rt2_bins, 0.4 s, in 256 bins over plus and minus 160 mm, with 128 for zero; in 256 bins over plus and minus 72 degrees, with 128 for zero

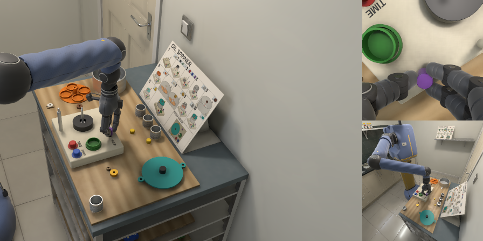R 798 -193 91, -1 0 -100, 32 95 0, 9, tips 0 -17 176, 15 14 177, -15 15 178. Base. Camera 807 -1327 1141, 17 74 -65, 98 -14 11

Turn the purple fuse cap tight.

0 127 129 128 127 127 54 255 128 128 128 128 128 128 128 128 128 128 128 128
